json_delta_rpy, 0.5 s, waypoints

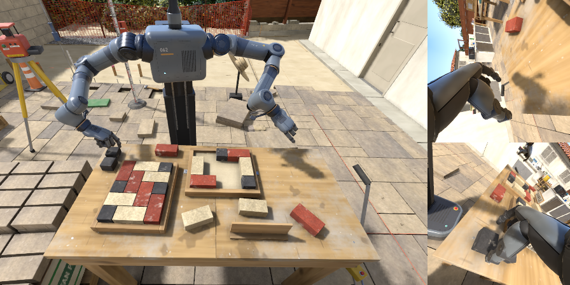R 323 -396 76, 1 2 -100, 32 95 2, 51, tips 17 1 124, 28 92 125, 6 44 75, -13 40 67. L 521 459 177, -11 66 -74, -99 -17 -1, 50, tips 17 -1 123, 28 -92 125, 6 -44 74, -13 -40 67. Base. Camera 1111 -86 759, -70 21 -68, 24 97 4

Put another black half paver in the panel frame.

{"right": {"position": {"x": 0.9, "y": 1.4, "z": -26.2}, "rotation": {"roll": -0.5, "pitch": -0.4, "yaw": 0.5}, "grip": 0.44, "thumb": {"thumb_x": 0.1, "thumb_y": 5.7, "thumb_z": 0.0}, "index": {"index_x": -0.3, "index_y": -7.0, "index_z": 0.0}, "middle": {"middle_x": 0.0, "middle_y": 0.2, "middle_z": -0.4}, "ring": {"ring_x": 0.0, "ring_y": 0.5, "ring_z": -0.1}}, "left": {"position": {"x": 0.0, "y": 0.1, "z": -0.1}, "grip": 0.53, "thumb": {"thumb_x": -0.1, "thumb_y": 0.5, "thumb_z": 0.2}, "index": {"index_x": -0.5, "index_y": 0.6, "index_z": 0.0}, "middle": {"middle_x": 0.0, "middle_y": 0.0, "middle_z": 0.1}, "ring": {"ring_x": -0.2, "ring_y": 0.4, "ring_z": -0.7}}}
